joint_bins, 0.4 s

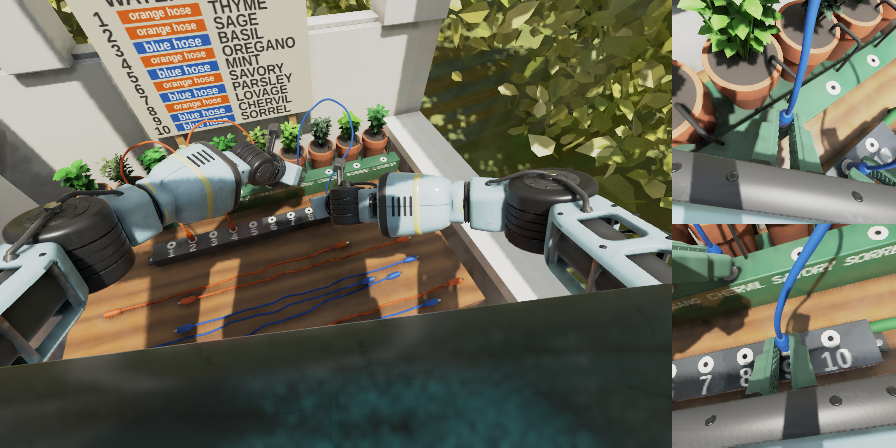R joints 79 18 -101 79 24 -51 81, 600 -48 56, 69 14 -71, 19 -98 -1, 13. L joints 80 10 -92 49 67 -29 15, 685 23 86, 58 -40 -71, -56 -83 0, 12. Torso joints 504. Base. Camera 104 -9 621, 60 -7 -80, -12 -99 0

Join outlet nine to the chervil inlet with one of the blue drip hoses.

125 126 128 123 124 130 129 0 125 125 129 121 131 131 121 0 128 128 128 128
